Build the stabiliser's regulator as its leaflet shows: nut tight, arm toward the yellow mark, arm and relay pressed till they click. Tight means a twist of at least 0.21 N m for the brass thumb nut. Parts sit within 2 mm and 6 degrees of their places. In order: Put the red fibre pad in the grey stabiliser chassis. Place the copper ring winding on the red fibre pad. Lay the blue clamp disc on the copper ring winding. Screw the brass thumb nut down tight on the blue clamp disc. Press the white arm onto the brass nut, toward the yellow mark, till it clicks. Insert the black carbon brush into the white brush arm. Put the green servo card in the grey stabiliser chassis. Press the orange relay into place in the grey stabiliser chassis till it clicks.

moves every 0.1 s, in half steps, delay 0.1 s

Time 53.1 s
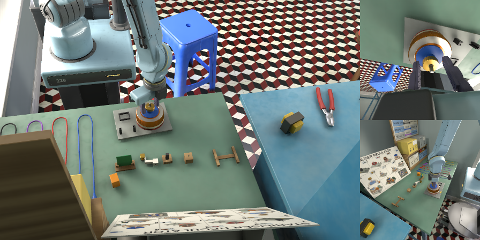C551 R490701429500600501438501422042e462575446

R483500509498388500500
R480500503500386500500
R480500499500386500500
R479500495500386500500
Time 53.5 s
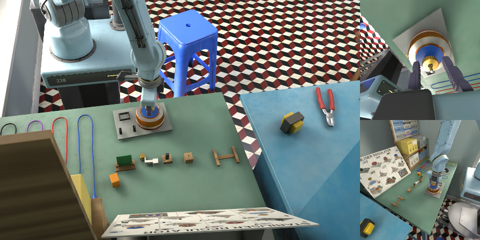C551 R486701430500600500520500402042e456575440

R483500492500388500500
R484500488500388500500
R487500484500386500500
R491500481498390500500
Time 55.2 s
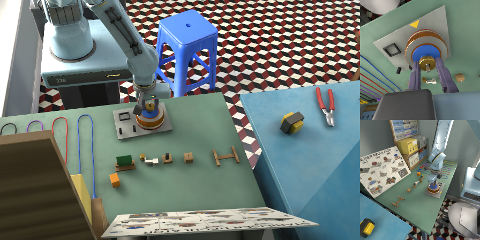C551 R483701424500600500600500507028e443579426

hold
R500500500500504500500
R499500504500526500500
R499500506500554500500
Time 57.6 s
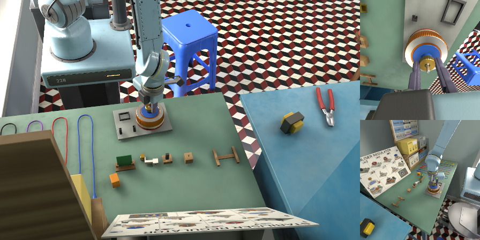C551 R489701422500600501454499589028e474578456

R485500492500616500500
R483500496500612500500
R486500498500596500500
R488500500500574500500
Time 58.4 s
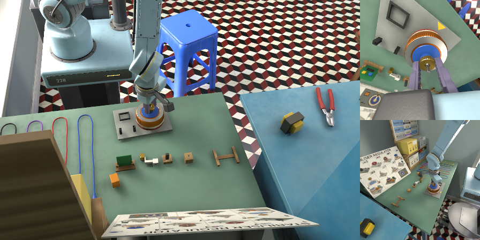C551 R485701422500600500552499585028e481581465

R500500500500500500500
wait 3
R500500500500498500515
R500500500500500500514
R500500500500500500500
hold
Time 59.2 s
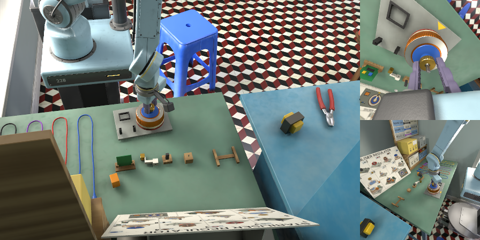C551 R485701422500600500552500585041e481581465

R498500498
R495500495
R495500491500490500500
R501500492500464500500
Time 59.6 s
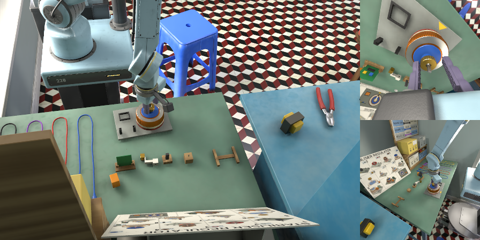C551 R485701421500600500551500586042e480581463

R509500495500436500500
R516500496500410500500
R518500499500392500500
R519500503500386500500
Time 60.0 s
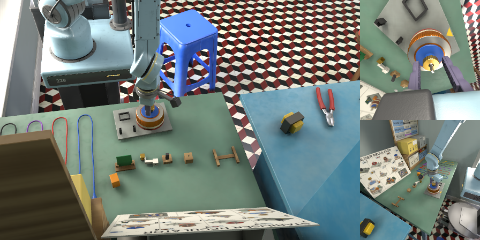C551 R487701420500600500498500600042e476579458

R519500507500388500500
R518500511500386500500
R514500514500388500500
R511500517500386500500
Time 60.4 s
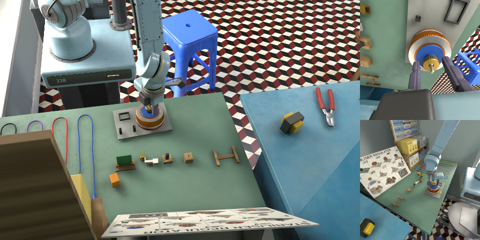C551 R491701422500600501422500563042e471577453

R505500518500388500500
R501500520500386500500
R497500521498388500500
R493500519498386500500
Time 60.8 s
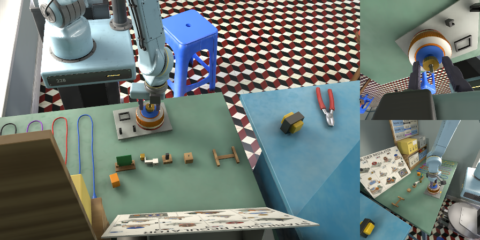C551 R492701425500600501400500492042e467576449

R490500518500386500500
R486500514500388500500
R483500511500388500500
R481500507500388500500
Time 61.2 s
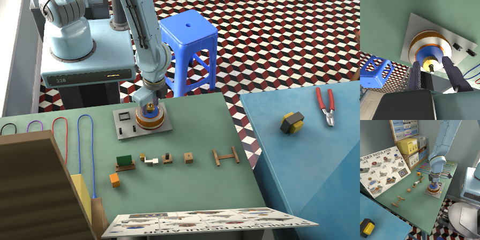C551 R489701429500600500452500412042e460575444

R480500501500388500500
R480500499500386500500
R481500495500386500500
R482500489500388500500
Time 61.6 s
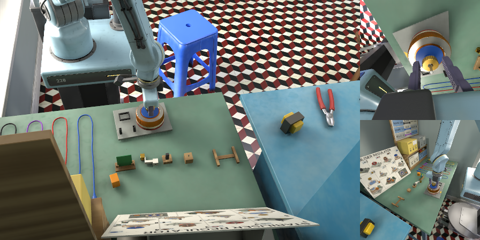C551 R485701430500600501537501407042e453575437

R484500486500390500500
R487500484500392498500
R493500483500394498500
R496502484498408500500
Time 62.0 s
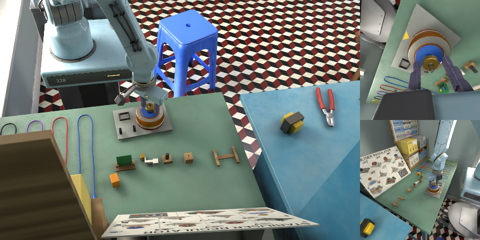C551 R482701427500600501590500456042e447576431

R500500488498432500500
R507500493500464500500
R510500499
hold
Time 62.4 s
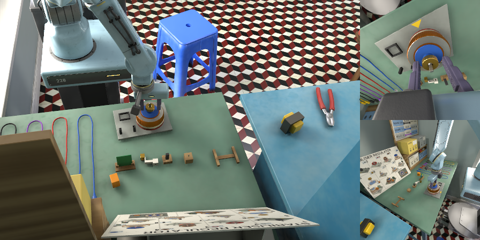C551 R482701424500600500600500507042e443579426

hold
R500500500500500500460
R500500500500500500460
R500500500500500500460
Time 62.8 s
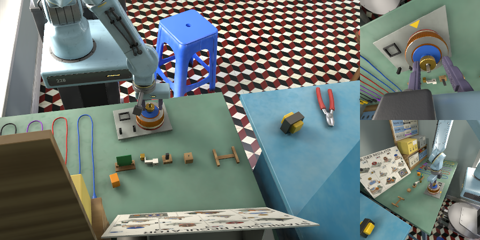C551 R483701424500600500600500507037e443579426

hold
hold
hold
R500500500
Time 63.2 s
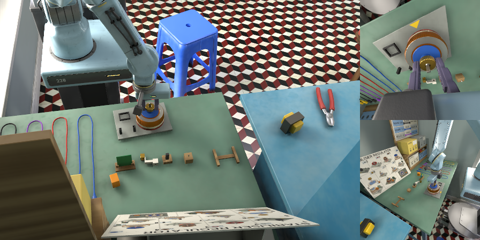C551 R483701424500600500600500507029e443579426

R500500502500520500500
R501500506500548500500
R501500510502576500500
R504500512502598500500
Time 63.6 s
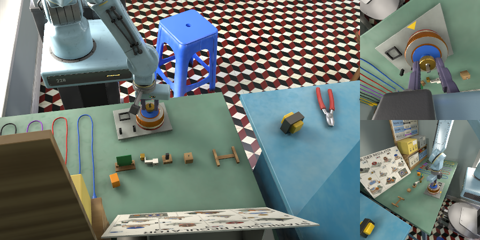C551 R483701425500600500599500483029e445578429

R508500513500610500500
R510500511500614500500
R513500508500614500500
R515500506500616500500
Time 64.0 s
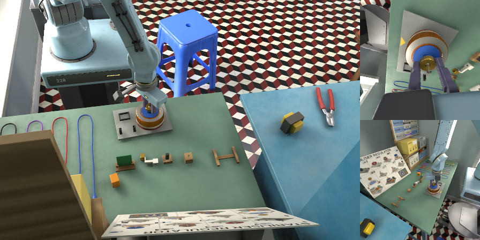C551 R484701428500600500562500422029e451576434

R516500502500612500500
R516500500500612500500
R516500496502614500500
R515500492502614500500
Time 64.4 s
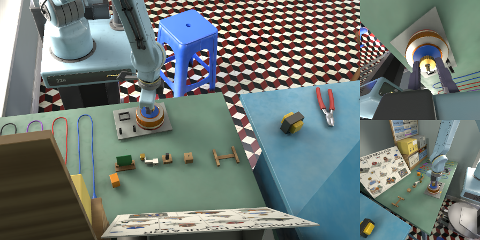C551 R487701429500600500480500402029e458575442

R513500490500612500500
R512500486500612500500
R508500485500614500500
R506500483500614500500
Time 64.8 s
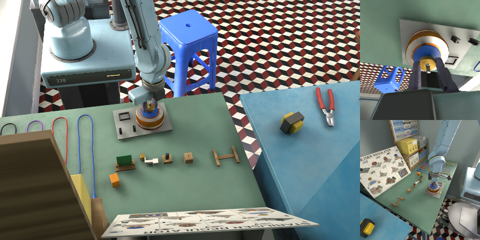C551 R490701427500600500407500463029e465576448

R502500484500612498500
R498500484500612498500
R494500485500612500500
R492500485500612500500
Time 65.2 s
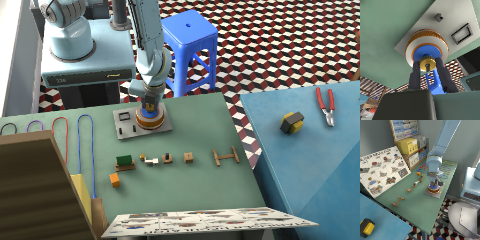C551 R490702424500600500412500548029e470577453

R488500488500612500500
R486500490500612500500
R485500494500614500500
R484500498500614500500
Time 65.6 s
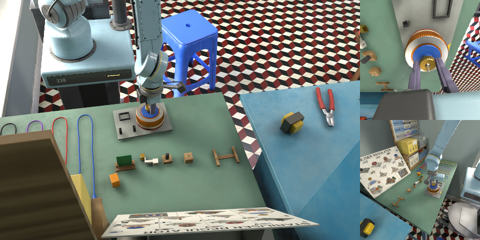C551 R488702422500600501480499598029e476579459

R486500500500600500500
R488500502500582500500
R492500501500554500500
R496500501500524500500
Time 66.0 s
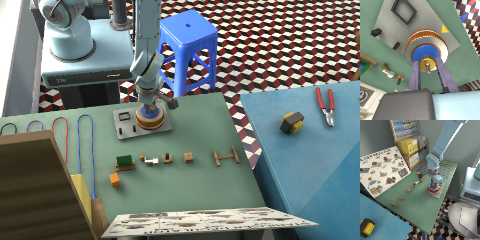C551 R485702422500600501547499588029e481581464

hold
R498500500
R498500500500498500514
R498500500500498500513
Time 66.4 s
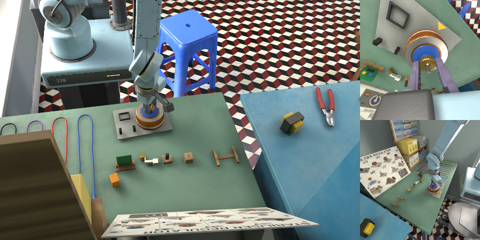C551 R485702422500600501552499585029e481581464

hold
hold
hold
R497500496
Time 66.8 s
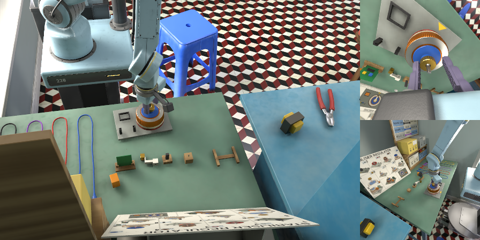C551 R485702422500600500552499586042e481581464

R495500493
R499500492500482500500
R507500493500454500500
R513500494500424500500
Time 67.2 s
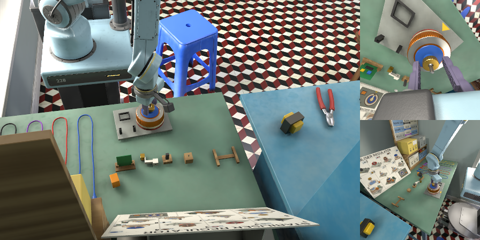C551 R485702420500600501537499593042e479581462

R516500498500400500500
R518500501500390500500
R521500505500386500500
R518500510500388500500
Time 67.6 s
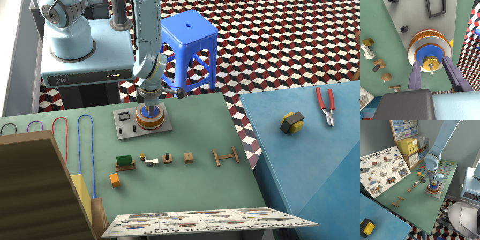C551 R489702420500600501467500595042e475579457

R514500512500388500500
R512500514500386500500
R511500517500388500500
R505500519500390500500
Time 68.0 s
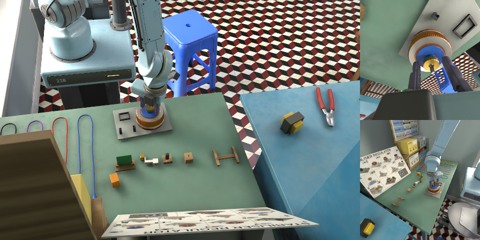C551 R492702424500600501403500525042e469577451

R499500520500390500500
R495500521500388500500
R493500519500388500500
R488500516498388500500
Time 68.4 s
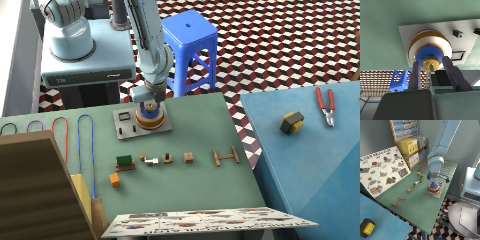C551 R491702428500600501413500451042e465576448

R484500513498388500500
R481500509500388500500
R481500505500388500500
R480500501500386500500
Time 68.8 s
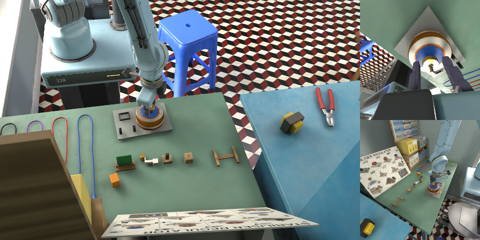C551 R488702430500600500481500402042e460575443

R481500497500390500500
R482500490500388500500
R484500488500388500500
R486502486500390500500
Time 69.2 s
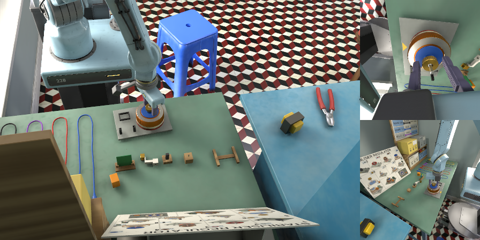C551 R483702428500600500571500429042e451576434

R489502483500390500500
R493500483500400500500
R496500484500420500500
R502500490500444500500
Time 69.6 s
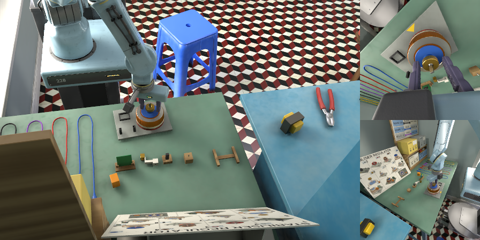C551 R481702425500600500600500496042e443578427

R509500495500474500500
R510500501
hold
hold
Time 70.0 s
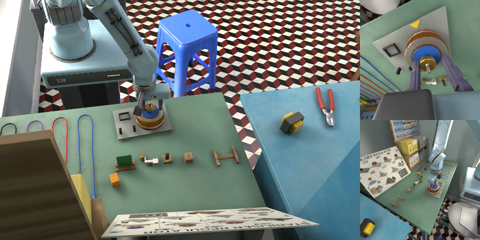C551 R483702424500600500600500508042e443579425

hold
R500500500500500500460
R500500500500500500460
R500500500500500500460
hold
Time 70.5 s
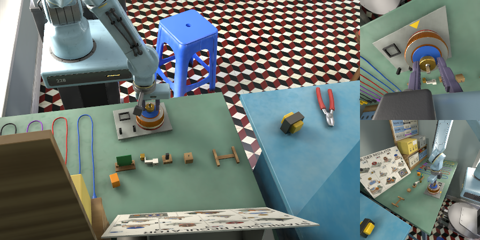C551 R483702424500600500600500508029e443579426

hold
hold
R500500502500516500500
R499500504500542500500
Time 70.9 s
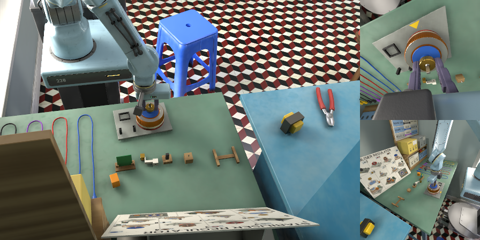C551 R483702425500600500600500503028e443579426

R501500508500568500500
R501500510500588500500
R506500511500600500500
R508500511500606500500
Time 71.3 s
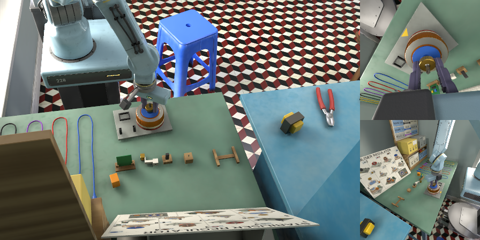C551 R484702427500600500582500443028e449577432

R509500509500604500500
R511500506500604500500
R513500504500602500500
R514500502502604500500
